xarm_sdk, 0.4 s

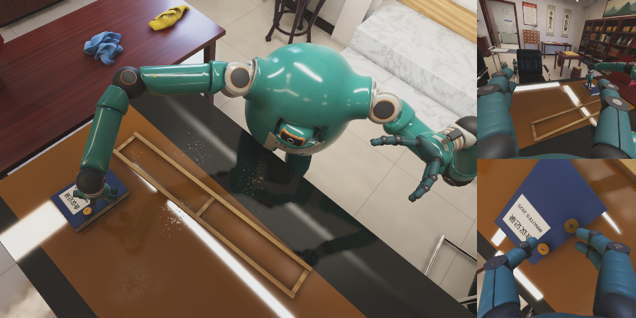R 425 -630 862, -18 -25 -95, -25 95 -20, 59, tips 0 -38 145, 12 38 147, -12 38 147. L 390 172 1281, 58 -81 -7, -81 -58 6, 126, tips 0 75 145, 12 -74 147, -12 -74 147. Base. Camera 808 -193 1904, -51 1 -86, -14 99 9
right.set_servo_cartesian([425.0, -629.6, 861.9, -167.8, -13.3, -168.2])
right.set_gripper_position(397)
right.move_thumb(0.0, -38.4, 145.1)
right.move_index(11.5, 37.6, 146.7)
right.move_middle(-11.5, 37.8, 146.5)
left.set_servo_cartesian([389.6, 172.4, 1281.3, 139.4, -84.9, -14.0])
left.set_gripper_position(850)
left.move_thumb(0.0, 75.1, 145.4)
left.move_index(11.5, -74.1, 146.5)
left.move_middle(-11.5, -74.1, 146.5)
base.move(0.0, 0.0, 0.0)

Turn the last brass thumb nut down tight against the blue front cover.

right.set_servo_cartesian([402.0, -608.9, 859.2, -165.5, -25.6, -144.3])
right.set_gripper_position(403)
right.move_thumb(0.0, -38.9, 144.8)
right.move_index(11.5, 38.6, 146.5)
right.move_middle(-11.5, 37.6, 146.4)
left.set_servo_cartesian([389.6, 172.5, 1281.4, 139.5, -84.9, -14.2])
base.move(0.1, 0.1, 0.0)
